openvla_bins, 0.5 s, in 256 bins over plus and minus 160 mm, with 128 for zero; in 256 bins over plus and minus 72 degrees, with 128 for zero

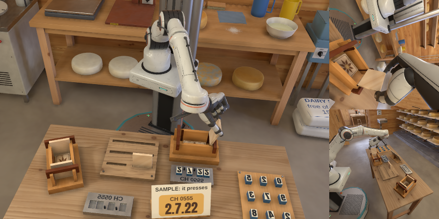R 225 62 1301, 53 67 52, 6 -64 77, 48, tips 21 20 177, 22 114 178, 9 65 89, -14 61 80, -31 59 73. Base. Camera 1074, 6 -75 -66

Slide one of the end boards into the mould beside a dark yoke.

118 129 127 130 137 117 61 128 128 128 128 128 128 128 128 128 128 128 128 128 128 128 128 128 128
